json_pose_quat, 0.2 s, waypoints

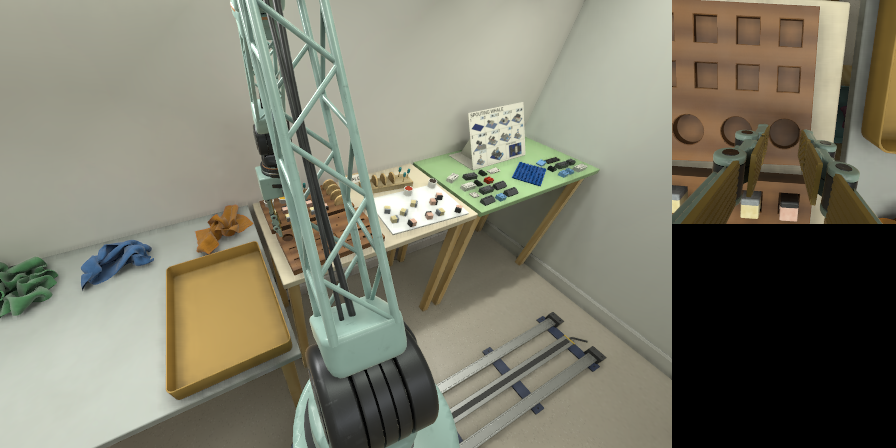R 472 -442 78, 0 0 -100, 70 72 0, 36. Base. Camera 14 134 738, 31 -68 -67, -91 -41 0
{"arm": {"position": [0.472, -0.442, 0.078], "rotation": [0.002, 0.377, 0.926, -0.001], "gripper": 0.036}, "base": [0.000, 0.000, 0.000]}

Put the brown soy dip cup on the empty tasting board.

{"arm": {"position": [0.469, -0.446, 0.086]}}
